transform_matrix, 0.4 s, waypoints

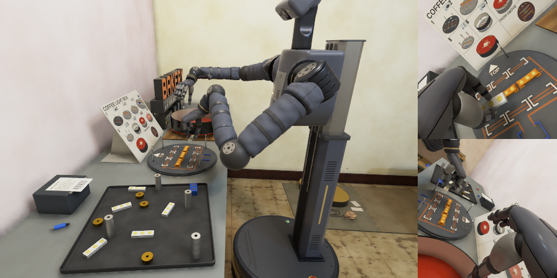R 525 -346 208, 15 41 -90, 30 85 44, 96, tips 15 -12 123, 21 106 124, 4 106 125, -13 107 122, -28 104 102. L 472 -15 126, 2 0 -100, -98 19 -2, 6, tips 15 -32 124, 16 -60 125, 7 -45 63, -10 -42 57, -22 -41 51. Base. Camera 399 966 504, 0 -93 -37, -100 0 0
right matrix: -0.941 0.304 0.150 0.525 0.339 0.847 0.410 -0.346 -0.003 0.436 -0.900 0.208; gripper: 0.096; thumb: 0.015 -0.012 0.123; index: 0.021 0.106 0.124; middle: 0.004 0.106 0.125; ring: -0.013 0.107 0.122; little: -0.028 0.104 0.102
left matrix: -0.195 -0.981 0.019 0.472 -0.981 0.195 -0.003 -0.015 0.000 -0.019 -1.000 0.126; gripper: 0.006; thumb: 0.015 -0.032 0.124; index: 0.016 -0.060 0.125; middle: 0.007 -0.045 0.063; ring: -0.010 -0.042 0.057; little: -0.022 -0.041 0.051
base: 0.000 0.000 0.000

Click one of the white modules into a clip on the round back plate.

right matrix: -0.941 0.304 0.151 0.525 0.339 0.847 0.411 -0.346 -0.003 0.437 -0.899 0.208
left matrix: -0.128 -0.992 0.020 0.457 -0.992 0.128 0.001 -0.099 -0.003 -0.020 -1.000 0.087; gripper: 0.000; thumb: 0.016 -0.043 0.121; index: 0.017 -0.050 0.122; ring: -0.011 -0.042 0.056; little: -0.022 -0.042 0.051
